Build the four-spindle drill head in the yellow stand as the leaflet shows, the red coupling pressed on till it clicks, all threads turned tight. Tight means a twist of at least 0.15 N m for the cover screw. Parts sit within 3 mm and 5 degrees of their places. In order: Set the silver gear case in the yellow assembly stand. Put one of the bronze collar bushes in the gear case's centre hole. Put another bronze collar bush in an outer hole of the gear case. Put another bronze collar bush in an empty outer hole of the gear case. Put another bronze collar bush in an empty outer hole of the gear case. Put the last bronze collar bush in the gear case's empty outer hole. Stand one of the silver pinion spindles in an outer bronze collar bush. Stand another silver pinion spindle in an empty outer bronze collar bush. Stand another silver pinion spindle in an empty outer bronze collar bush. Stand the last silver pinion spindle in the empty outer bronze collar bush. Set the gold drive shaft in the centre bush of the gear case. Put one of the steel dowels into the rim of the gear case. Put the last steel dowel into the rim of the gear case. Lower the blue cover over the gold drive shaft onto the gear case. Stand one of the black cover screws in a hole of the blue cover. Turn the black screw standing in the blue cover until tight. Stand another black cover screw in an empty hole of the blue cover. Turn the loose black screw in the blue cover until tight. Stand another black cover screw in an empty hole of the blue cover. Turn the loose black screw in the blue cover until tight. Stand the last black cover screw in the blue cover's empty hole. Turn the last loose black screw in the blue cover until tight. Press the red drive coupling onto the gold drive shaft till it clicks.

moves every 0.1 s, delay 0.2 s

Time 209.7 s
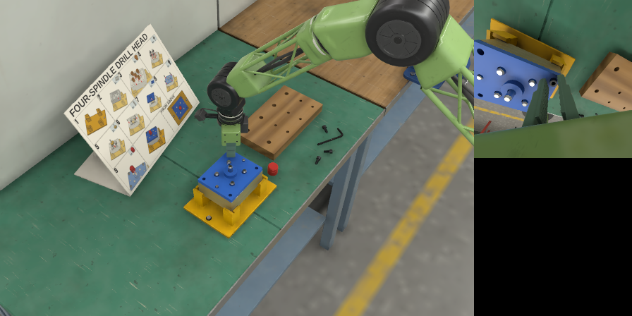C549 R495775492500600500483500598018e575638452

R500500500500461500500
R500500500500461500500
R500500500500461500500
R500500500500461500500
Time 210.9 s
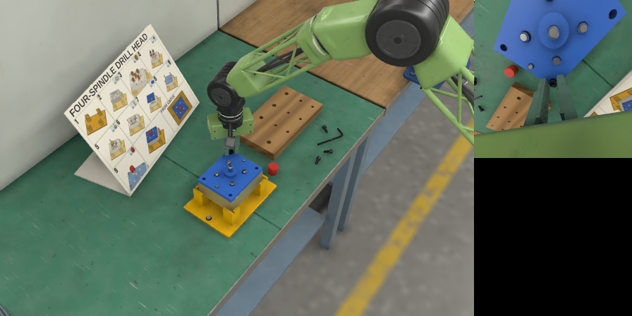C549 R495775492500600500405500468011e575638452

hold
hold
hold
hold
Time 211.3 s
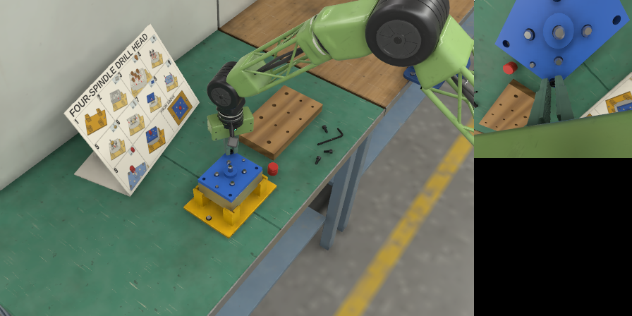C549 R495775492500600500405500468010e575638452

R500500500500517500500
R500500500500533500500
R500500500500539500500
R500500500500539500500
R500500500500539500500
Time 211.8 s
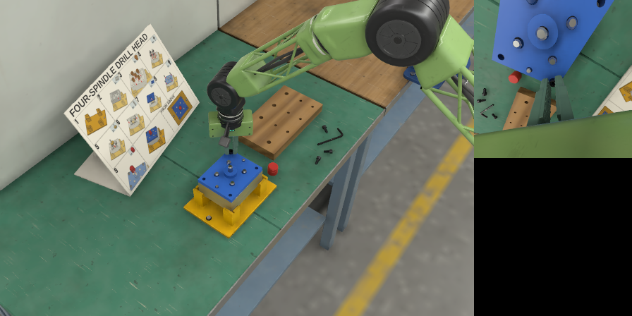C549 R495775492500600500400500508010e575638452

R500500500500539500500
R500500500500539500500
R500500500500539500500
R501500500500539499500
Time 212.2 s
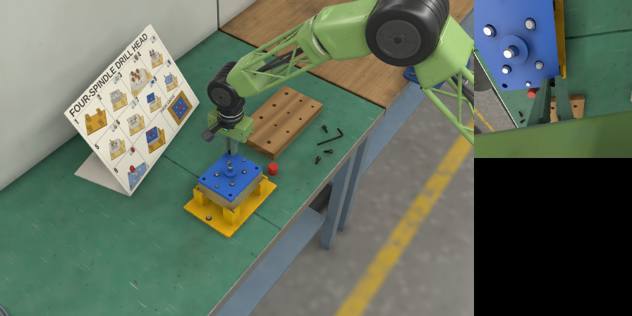C549 R495775492500600500422500563010e575638452

R501500500500540499500
R501500500500540500500
R501500500500539500500
R501500500500539500500
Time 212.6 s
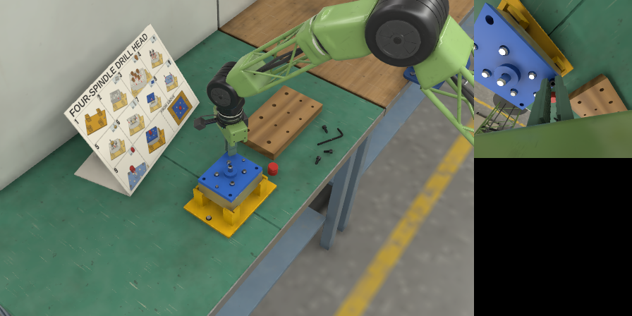C549 R495775492500600500472500596010e575638452

R501500499500539500500
R501500499500539499500
R501500499500539499500
R501500499500539500500
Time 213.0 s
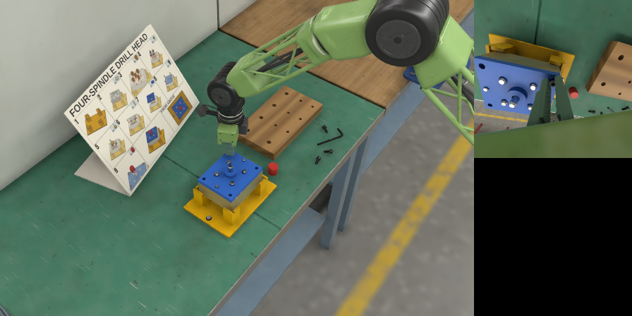C549 R495775493500600500531500595010e575638452

R501500499500539500500
R501500499500540500500
R501500499500540500500
R501500499500539500500
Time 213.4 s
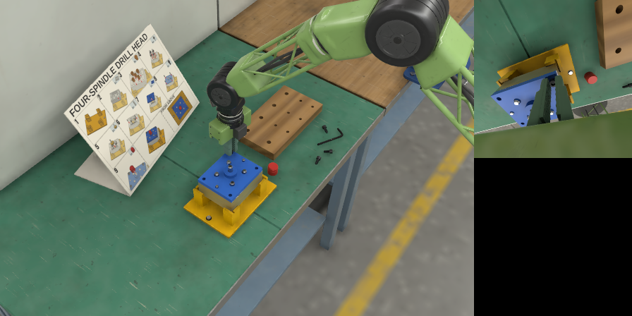C549 R495775493500600500580500560010e575638452

R500500499500539500500
R500500499500539500500
R500500499500539500500
R500500499500539500500
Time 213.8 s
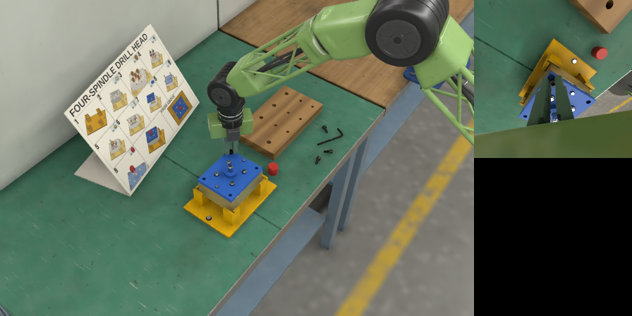C549 R495775493500600500600500504010e575638452

R500500499500539500500
R500500499500539500500
R500500499500539500500
R499500499500539500500
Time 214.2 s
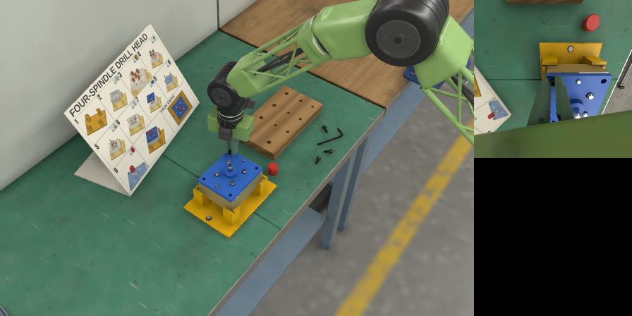C549 R495775493500600500585500447010e575638452

R499500499500540500500
R499500499500540500500
R499500499500539500500
R499500499500539500500
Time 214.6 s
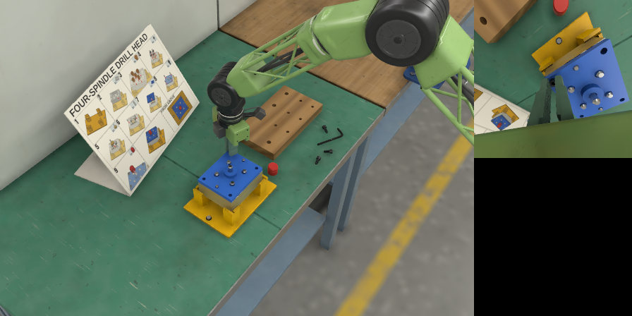C549 R495775493500600500539500408010e575638452

R499500499500539500500
R499500499500537500510
R499500500500524500508
R499500500500509500500
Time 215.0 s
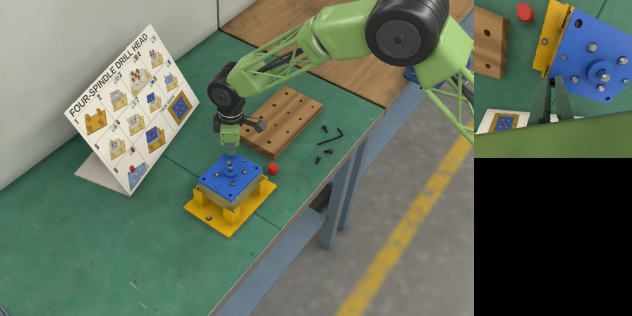C549 R495775492500600500481500402013e575638452

R500500500
hold
hold
R500500500500482500500
R500500500500465500500
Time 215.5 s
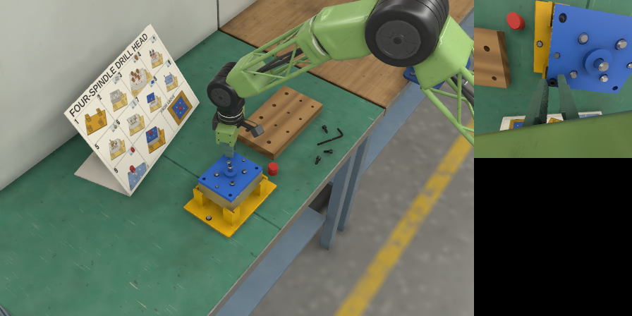C549 R495775492500600500474500404018e575638452

R500500500500460500500
R500500500500460500500
R500500500500460500500
R500500500500460500500
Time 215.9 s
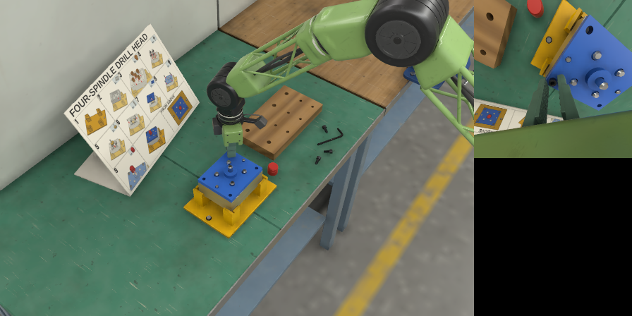C549 R495775492500600500530500405018e575638452

R500500500500460500500
R500500500500460500500
R500500500500460500500
R500500500500460500500
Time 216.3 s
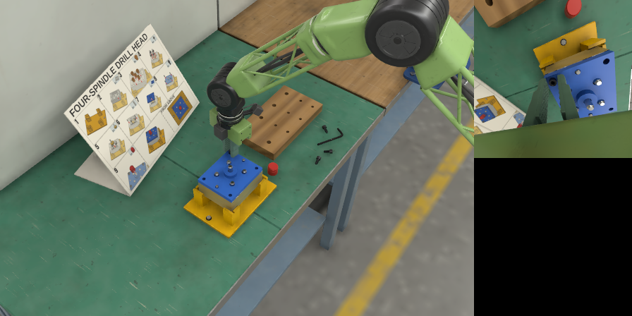C549 R495775492500600500580500440018e575638452

R500500500500460500500
R500500500500460500500
R500500500500460500500
R500500500500460500500
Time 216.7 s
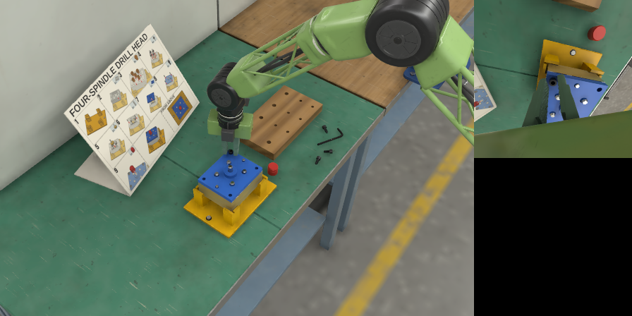C549 R495775492500600500600500497018e575638452

R500500500500460499500
R500500500500460499500
R500501500499459500500
R501500500499459500500
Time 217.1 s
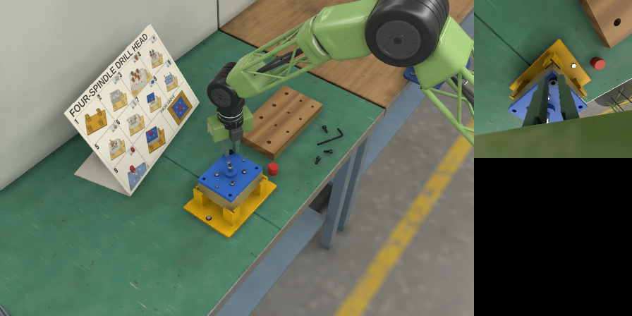C549 R495775492501600500583499555018e574638452

R500500501500460500500
R500500500500460500500
R500500500500460500500
R500500500500460500500
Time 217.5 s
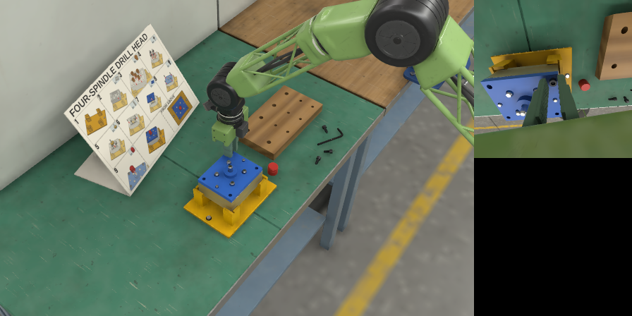C549 R495775492500600500542500591018e574638452

R500500500500460500500
R500500500500460500500
R500500500500460500500
R500500500500460500500
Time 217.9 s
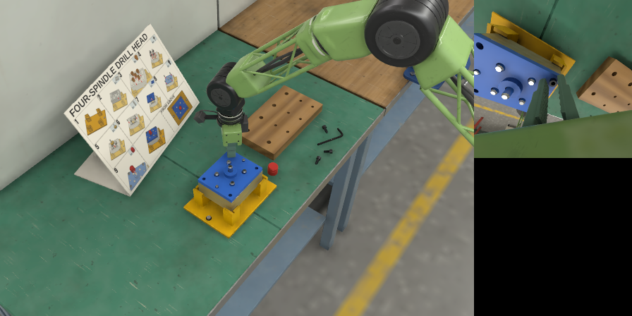C549 R495775492500600500482500598018e574638452

R500500500500460500500
R500500500500469500482
R500500500500485500500
hold
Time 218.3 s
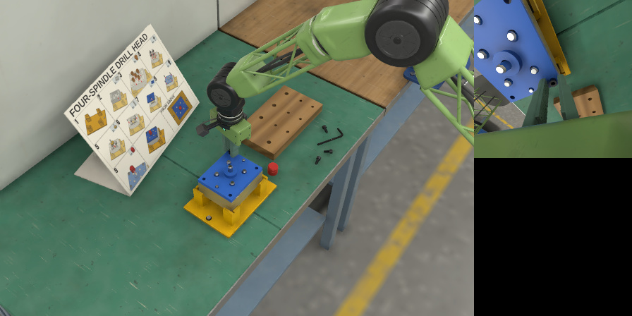C549 R495775492500600500427500568017e574638452

hold
hold
hold
hold
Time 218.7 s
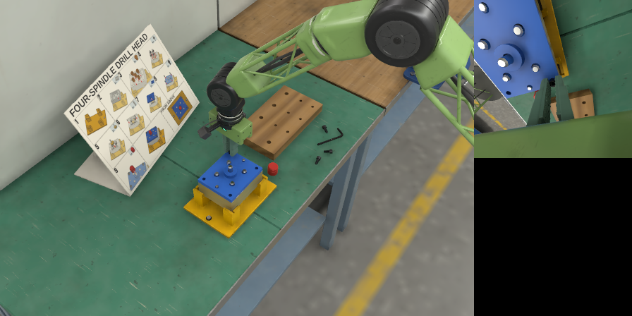C549 R495775492500600500424500566010e574638452

hold
R500500500500517500500
R500500500500534500500
R500500500500539500500
R500500500500540500500
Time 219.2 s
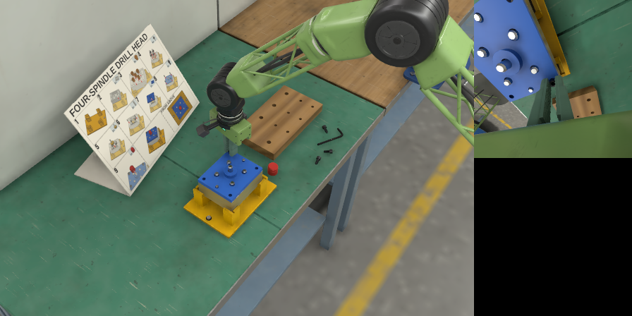C549 R495775492500600500444500583010e574638452

R500500500500540500500
R500500500500540500500
R500500500500539500500
R500500500500539500500
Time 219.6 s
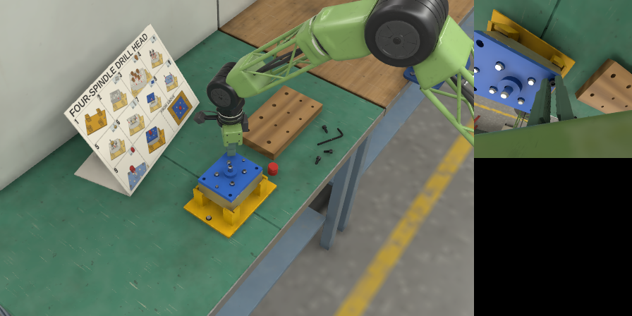C549 R495775493500600500502500600010e574638452

R500500500500540500500
R500500500500540500500
R500500500500540500500
R500500499500530500500
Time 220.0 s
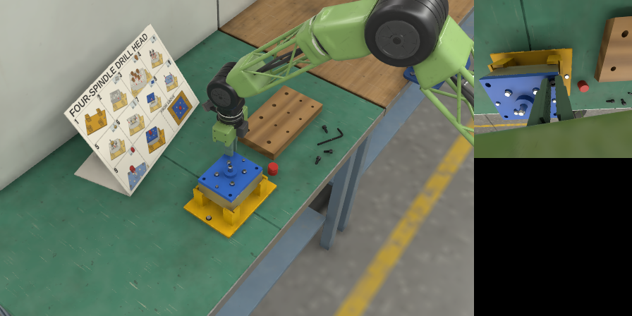C549 R495775493500600500559500581010e574639452

R500500499500514500500
hold
hold
R500500500500512500500
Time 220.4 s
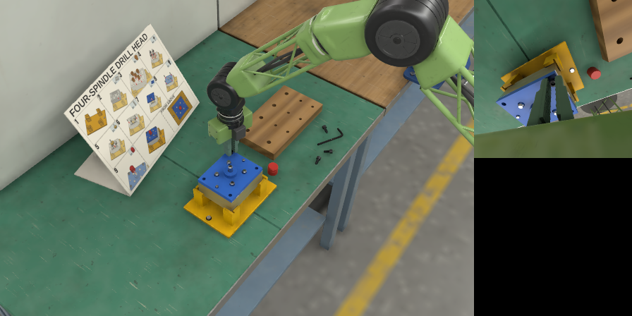C549 R495775493500600500579500562010e575638452

R500500500500523500500
R500500499500527500500
R500500499500526500500
R500500499500516500500
